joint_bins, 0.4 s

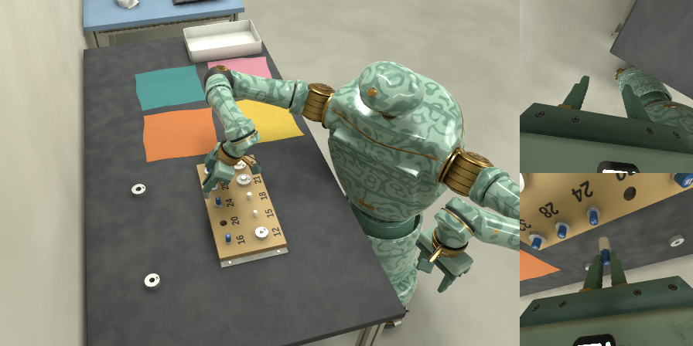R joints 133 55 -97 116 -148 127 -123, 572 -315 123, 35 -35 -87, 71 71 0, 14. L joints 139 65 -92 118 162 -134 86, 460 300 153, -1 1 -100, -34 -94 -1, 57. Torso joints 126. Base. Camera 1147 354 1078, -53 -44 -72, -64 77 0

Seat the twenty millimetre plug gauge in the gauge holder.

136 95 112 125 148 104 160 0 134 128 127 128 133 125 131 133 124 128 128 128
